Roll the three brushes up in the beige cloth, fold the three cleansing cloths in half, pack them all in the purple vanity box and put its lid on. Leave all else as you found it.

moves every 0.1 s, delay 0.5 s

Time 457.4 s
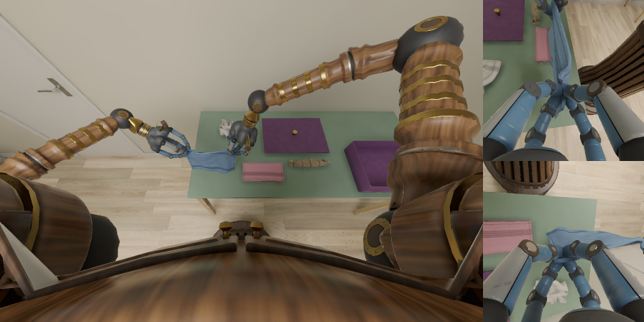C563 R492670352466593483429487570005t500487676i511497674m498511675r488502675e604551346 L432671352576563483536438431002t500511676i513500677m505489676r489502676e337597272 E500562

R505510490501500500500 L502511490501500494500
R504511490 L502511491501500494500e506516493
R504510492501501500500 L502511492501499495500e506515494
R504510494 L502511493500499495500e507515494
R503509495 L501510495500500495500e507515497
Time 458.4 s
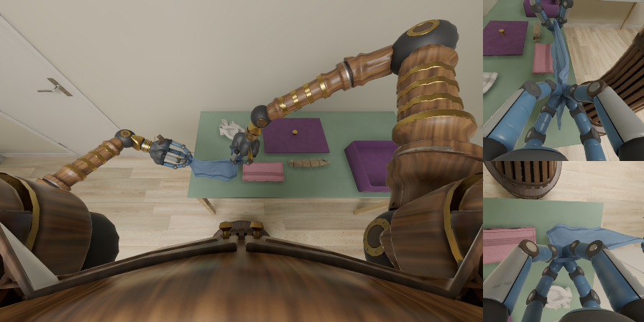C563 R495680344466593485430486570005t500487676i511497674m498511675r488502675e603553347 L434681344588546486524432430003t500511676i513500677m505489676r489502676e342614260 E500562

R501509499499500500500 L501509499500501498500
R501509500499500500500 L500509500499501499500
R502508500e498509501 L500508500499501499500
R502507501499499500500e498506502 L501507501500501499500
R501507503 L501507503500501500500
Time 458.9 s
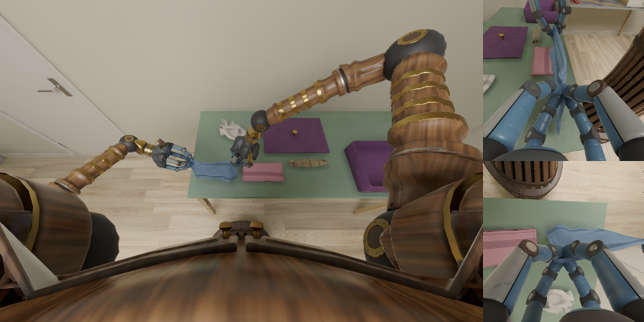C563 R495685344466593485429486570005t500487676i511497674m498511675r488502675e602558348 L434686344590540485519431430003t500511676i513500677m505489676r489502676e345620260 E500562

R501507505499500500500 L500506505
R501506506 L500506507500501500500
R501506509499500501500 L501506509500502500500
R501506510 L501506510
R502506511499500500500 L501505511500501501500
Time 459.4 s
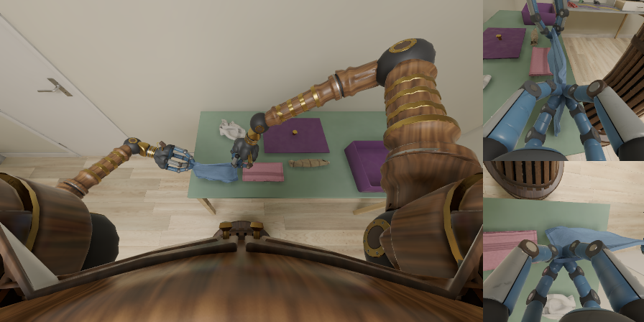C563 R495690345467593482429488569005t500487676i511497674m498511675r488502675e601562348 L434691345591537483515429431003t500511676i513500677m505489676r489502676e348624263 E500562

R502505511 L501505511e507500519
R501506511500499500500 L501506511e507500520
R501507511 L500507511500500500500
R501507510500500500500 L500507510
R501507510e495509501 L500507510
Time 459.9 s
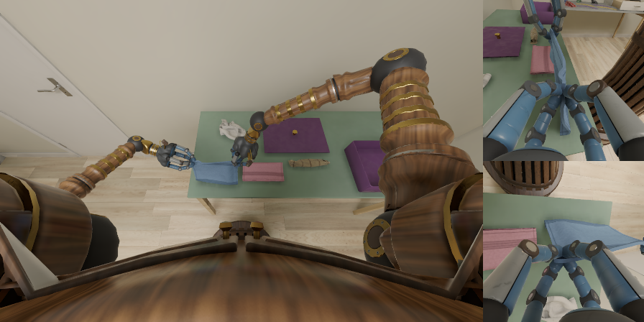C563 R495694349466592480429489569005t500487676i511497674m498511675r488502675e602567348 L434695349591536481514429431003t500511676i513500677m505489676r489502676e351626269 E500562

R501508510 L501508510500500501500
R501508511 L501508511
R502509511 L501508511
R502509511 L501509511
R501509511 L500509511
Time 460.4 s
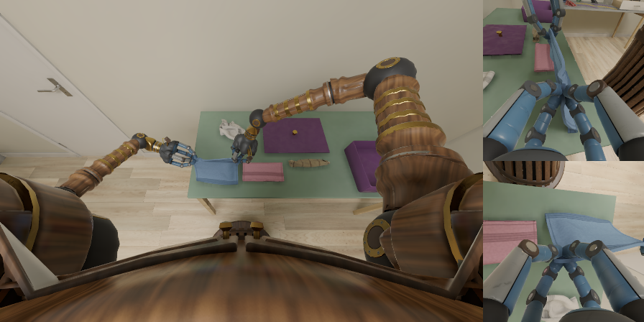C563 R495698356467592479428490569005t500487676i511497674m498511675r488502675e601573348 L433699356591536479513429431003t500511676i513500677m505489676r489502676e354627277 E500562

R501508512 L500508512
R501509512e492511501 L501508511
R501509512 L501509511
R501508510 L500508511
R501507510 L501508511
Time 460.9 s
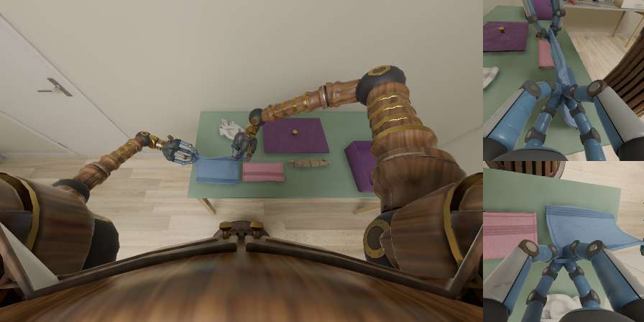C563 R495703362467592479428490569005t500487676i511497674m498511675r488502675e599578348 L434704362591536479513429431002t500511676i513500677m505489676r489502676e359629285 E500562

R501507511 L501507511e514499521
R501508511 L501507511e515499522
R501508511 L500507512e518500522
R501508513 L501508512e521501523
R501508514 L501508512e523501525
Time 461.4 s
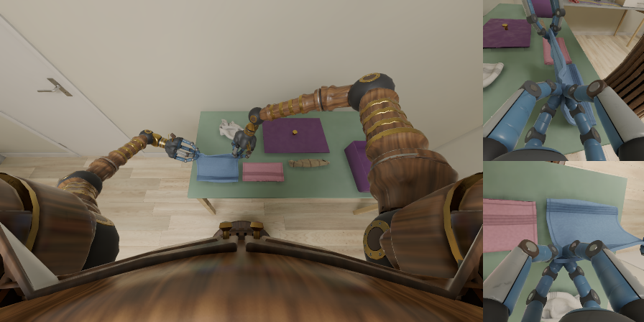C563 R495708369467592479428490569005t500487676i511497674m498511675r488502675e596584347 L433709369591536479513429431003t500511676i513500677m505489676r489502676e366631293 E500562

R501508512 L501508512e525501526
R502508512 L501508512
R502508512 L501507512
R501507511 L501507511
R501505509 L501505509
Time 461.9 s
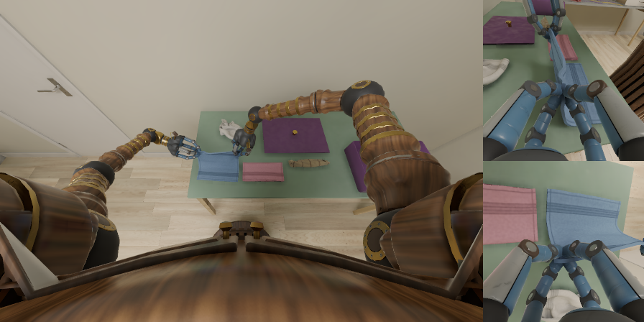C563 R495713376467592479428490569005t500487676i511497674m498511675r488502675e593589347 L433714376591536479513429431003t500511676i513500677m505489676r489502676e373631302 E500562

R501505507 L501503505
R501504506 L502500502
R501501503 Le528499515
L502497496
hold
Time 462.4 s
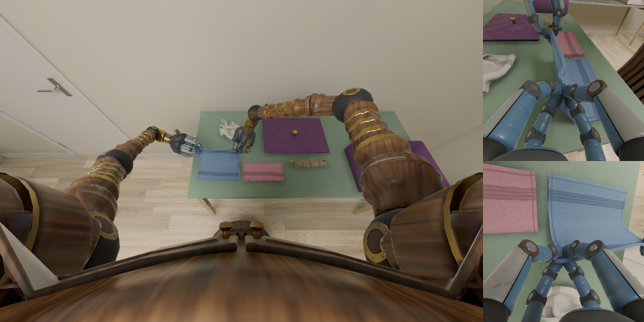C563 R495718383467592479428490569005t500487676i511497674m498511675r488502675e589595347 L433719383591536479513429431003t500511676i513500677m505489676r489502676e387631315 E500562

hold
hold
R501499498501501500500 L501497496501499501500e478500489
R501499497503501500500e500496502 L501496494502498502500e456501475
R501498494504501500500e502493502 L500495489502497502500e453502468
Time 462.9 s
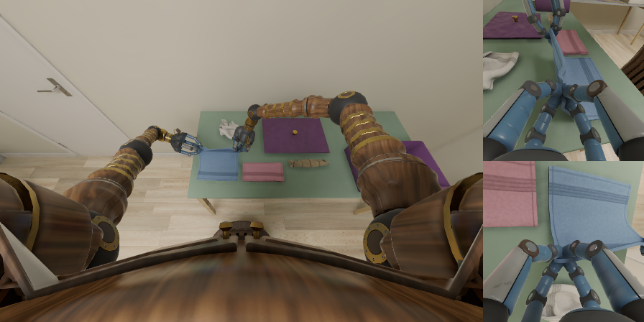C563 R494720386467592479428490569005t500487676i511497674m498511675r488502675e587597346 L433721386591536480513429431002t500511676i513500677m505489676r489502676e401631323 E500562

R500497491504501500500 L499494488502495502500
R500497488505502500500 L499495487503494503500
R501497487506502500500 L500495487503494503500
R500497485506502500500 L500496485503494503500
R500497484506502501500 L499496484503494504500
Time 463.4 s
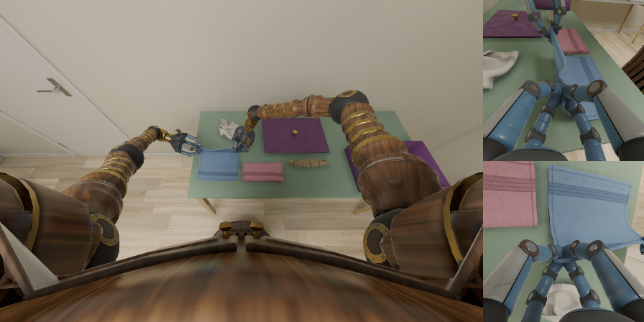C563 R494720385467592481429488569005t500487676i511497674m498511675r488502675e587596346 L433721385590538481515430431003t500511676i513500677m505489676r489502676e391631317 E500562

R500498483506502500500e507495499 L499496484503494504500
R500497483506502500500e510503496 L499496484503494503500e482500471
R500498483506502500500e511507495 L499497484503494503500e484499472
R500499484506502500500e509507495 L499497485503494503500e487500473
R499500485505502500500 L499498486503494504500e489500474
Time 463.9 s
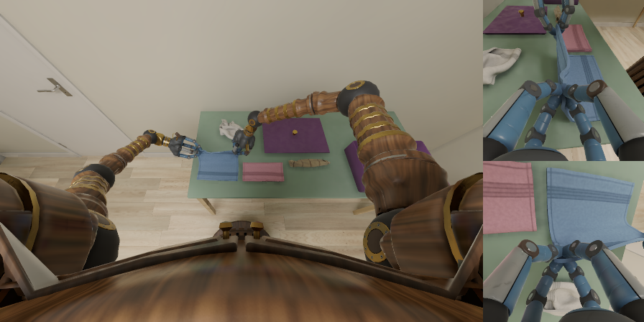C563 R494719380466594492431482570005t500487676i511497674m498511675r488502675e591588348 L433720380590543491525434429003t500511676i513500677m505489676r489502676e371633297 E500562

R499500486505502500500 L499499486503495505500e489498477
R500502486506502500500 L499501486504496505500e490498479
R500504486506502501500 L500503487504495505500
R499505486506503501500e507518492 L500504487504495506500
R499506486506503500500e505520491 L500505486504495506500
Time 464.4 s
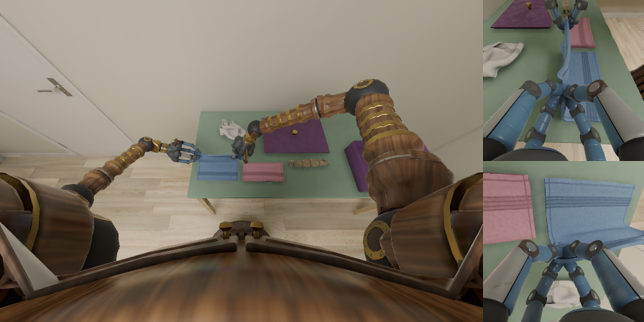C563 R493718372466594504434474570005t500487676i511497674m498511675r487502675e596588347 L432719373587549504537440429003t500511676i513500677m505489676r489502676e360633279 E500562

R499508485506502500500e506524489 L500506486503495506500
R499509486506502500500 L500506487503495506500
R499509486506502500500 L499507487504496506500
R500508487506502500500 L499507487504496505500
R500508488505502500500 L500507488503496505500
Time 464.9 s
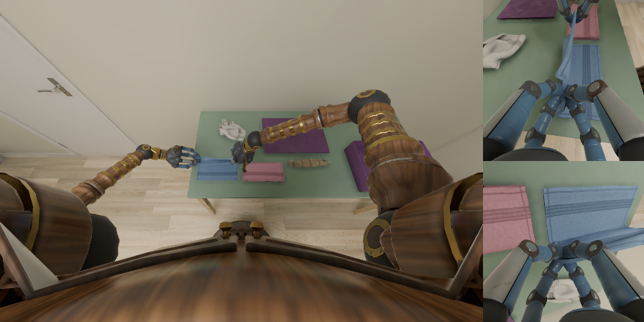C563 R492720366466593515437466570005t500487676i511497674m498511675r487502675e601594343 L431721367581557515549449430003t500511676i513500677m505489676r489502676e354631266 E500562

R500508488505502500500 L500507489503495505500
R500507489505502500500 L500506489503496505500
R500507489504501501500 L500505489503497505500
R501507489503501501500 L500506489503498505500e496494497
R501507489503501500500 L501507489502498504500e496495498
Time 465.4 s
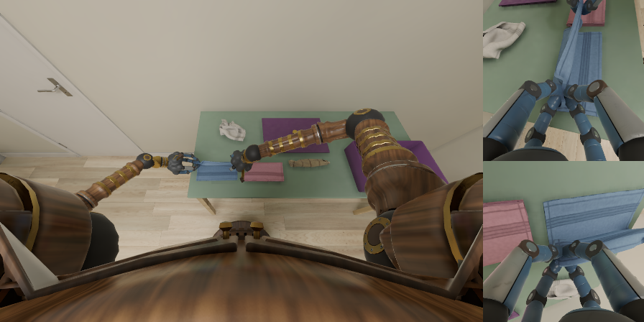C563 R491725360467591526439459568005t500487676i511497674m498511675r487502676e604608337 L431725360573563526560459431003t500511676i513500677m505489676r489502676e351630255 E500562

R501508489503501500500 L501507489502498504500e496495499
R500508488503501500500 L500507489502498505500e496494499
R500507489503501500500t500513492 L500507489502498504500e497495499
R501508489503502500500 L500507489503498504500e497495500
R502508489503502500500 L500507490503498504500
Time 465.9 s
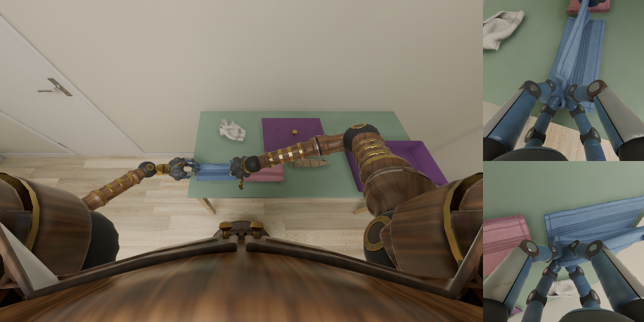C563 R491729355467589533441454566005t500487676i511497674m498511675r487502676e606618330 L430729355565568534568468433003t500511676i513500677m505489676r489502676e348627250 E500562

R501507490503501500500 L501506490502499504500
R501506491503501500500 L501506491502499504500
R501506492503501500500e497508495 L501505492502498504500e503505492
R501505493e497506496 L501504492502498503500e505507489
R501504494502501500500e499506495 L500503493502499503500
